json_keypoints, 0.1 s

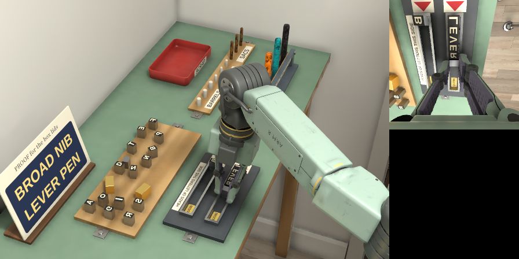R 593 -7 843, 8 -5 -100, -88 47 -9, 16. Base. Camera 753 870 1685, -9 -78 -62, -99 10 1
{"arm": {"points": [583.4, -1.7, 962.2, 608.5, -15.7, 844.4, 576.7, 1.4, 841.1]}, "base": [0.0, 0.0, 0.000]}

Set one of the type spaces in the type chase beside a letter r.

{"arm": {"points": [582.1, -3.5, 960.2, 606.1, -16.9, 842.2, 576.7, -1.1, 839.2]}}
